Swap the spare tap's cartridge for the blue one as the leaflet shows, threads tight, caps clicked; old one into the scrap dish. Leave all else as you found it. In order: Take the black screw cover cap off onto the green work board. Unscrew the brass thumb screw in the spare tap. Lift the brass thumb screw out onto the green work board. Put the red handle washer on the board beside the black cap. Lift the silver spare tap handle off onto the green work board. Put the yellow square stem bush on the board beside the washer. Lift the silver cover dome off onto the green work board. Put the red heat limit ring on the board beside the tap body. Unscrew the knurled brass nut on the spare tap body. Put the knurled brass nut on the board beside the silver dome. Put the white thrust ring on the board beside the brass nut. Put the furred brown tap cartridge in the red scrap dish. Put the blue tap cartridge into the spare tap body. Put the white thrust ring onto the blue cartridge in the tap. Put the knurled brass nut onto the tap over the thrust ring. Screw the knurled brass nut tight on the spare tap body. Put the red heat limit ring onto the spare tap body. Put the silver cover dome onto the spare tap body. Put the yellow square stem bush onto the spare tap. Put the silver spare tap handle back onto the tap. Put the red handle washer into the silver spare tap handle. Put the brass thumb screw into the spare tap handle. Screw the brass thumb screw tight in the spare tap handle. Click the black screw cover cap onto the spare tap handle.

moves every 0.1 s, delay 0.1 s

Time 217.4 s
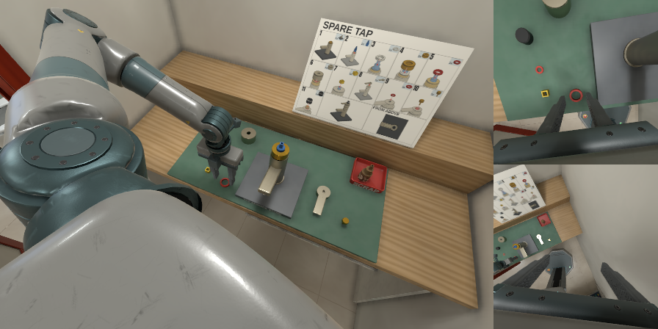C556 R606488274512599493554488417128e591452198 L482671350500600500591500459050e411563370 E544556

L500510499
L500515498
L500516499
L500512499e508504503
Le506500503
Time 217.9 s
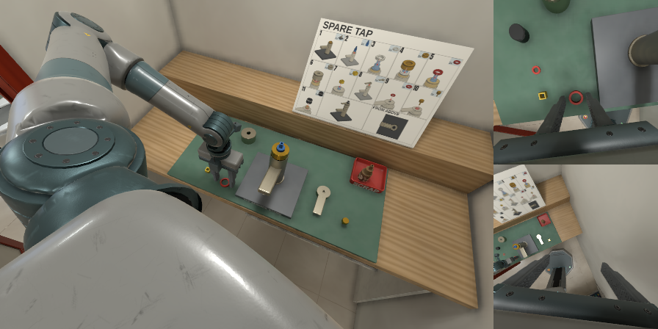C556 R606488274512599493554488417128e591452198 L482676350500600500591501458050e412565371 E544556

hold
hold
L500499498500500500476
hold
hold
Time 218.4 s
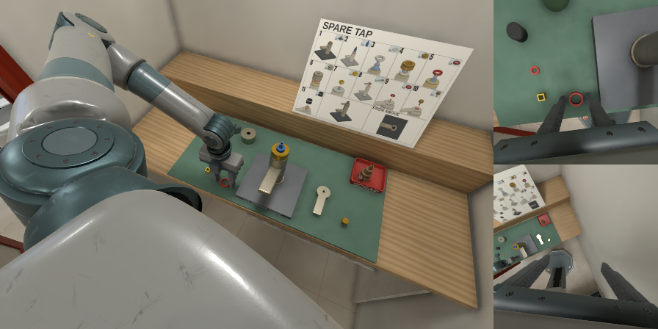C556 R606489274512599493554488417128e591452198 L482677351500600500591500458036e413565371 E544556

hold
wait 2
L500488499
L501476499
L503457499
L507443499
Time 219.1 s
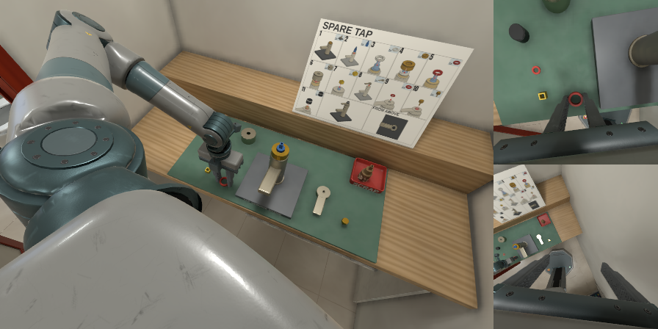C556 R606489274512599493554488417128e591452198 L482675350500600500591500458035e412564371 E544556

L513434499
L519432499
L527433500
Re500500502 L533435501e523479513
L539437501e533478518
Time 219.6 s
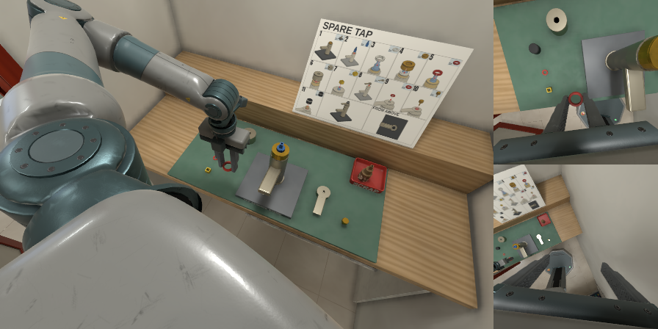C556 R606489274512599493554488417128e591452198 L488649351500600501591500459035e410556370 E544556

Re500500502 L543440501e540476519
L547444502e548477520
L551448502500500500500e554476519
L556455502e559477518
L559466502e561479516
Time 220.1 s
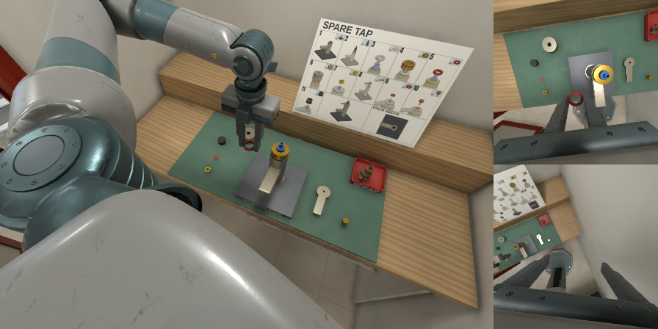C556 R606488274512599493554488417128e591452198 L505625352500600500591500458035e426547378 E544556

L552488502500500500490
L541508501
L524519500
L511521500
L503514499
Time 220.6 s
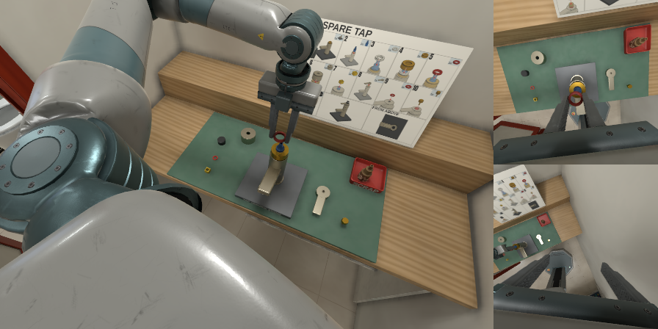C556 R606489273512599493554488417128e590452198 L525621353499600500591501459034e446543383 E544556

hold
hold
hold
hold
L500506499
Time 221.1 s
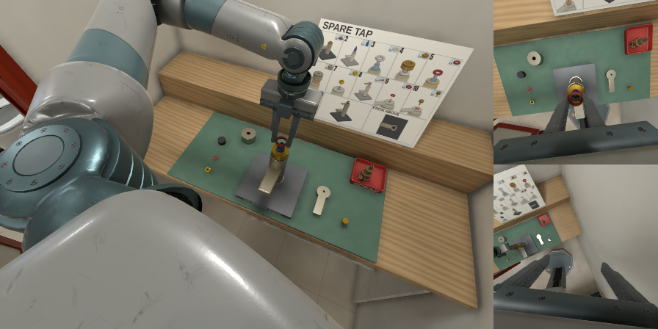C556 R606489273512599493554488417128e590452198 L526625354500600500591500459034e448545383 E544556

L500512499
L499517499
L500518499
L500516498
L500512498
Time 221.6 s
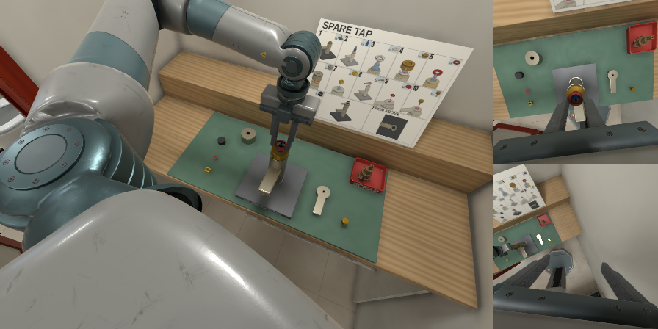C556 R606489273512599493554488417128e590452198 L526630354500600500591500459034e448548383 E544556

L499507498
hold
hold
hold
L500500499500500500517
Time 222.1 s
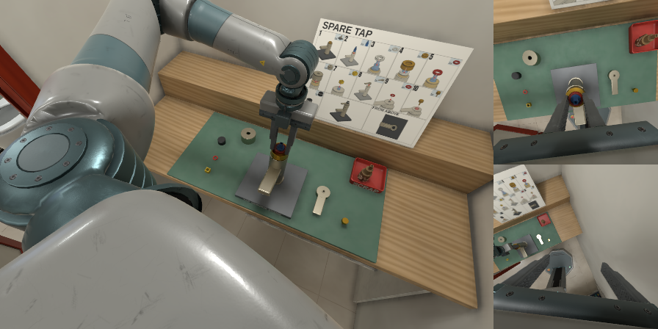C556 R606489273512599493554488417128e590452198 L526633354500600500591500458034e448550383 E544556

hold
hold
hold
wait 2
L500490499
L500478499
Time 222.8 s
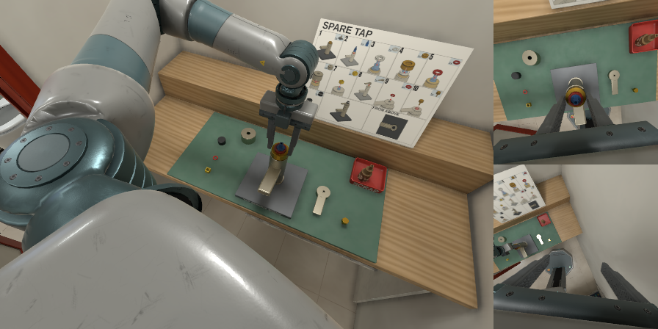C556 R606489274512599493554488417128e590452198 L526633354500600500591500458051e448550383 E544556

L498462502e494479499
L495452507e489476498
L489458522e477480496
L481473537e469491494
L475496549e464500492
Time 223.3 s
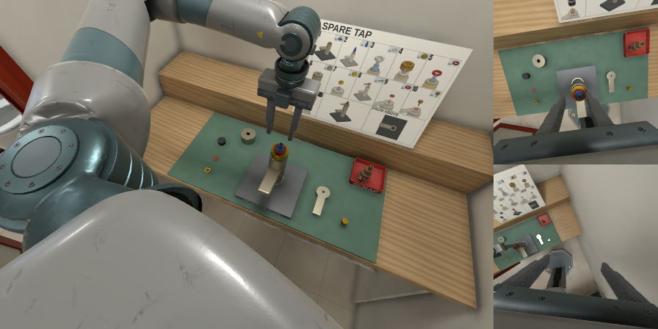C556 R606489273512599493554488417128e590452198 L524619358500600501591500458051e444544383 E544556

L473512554500500500524
L473526554
L474534552
L476541548
L477545545
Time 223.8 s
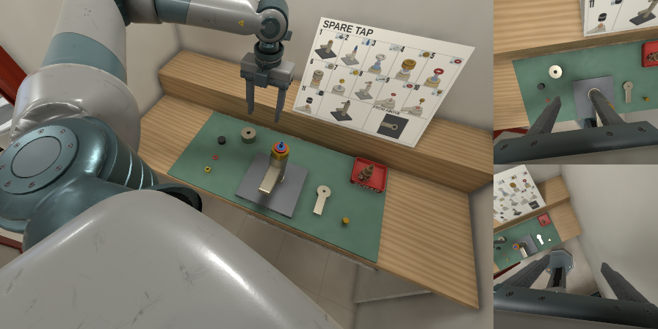C556 R606488274512599493554488417128e590452198 L513625380500600499591499458075e430545379 E544556

L479549541
L481553538e498516499
L483556533
L486558528
L490555520
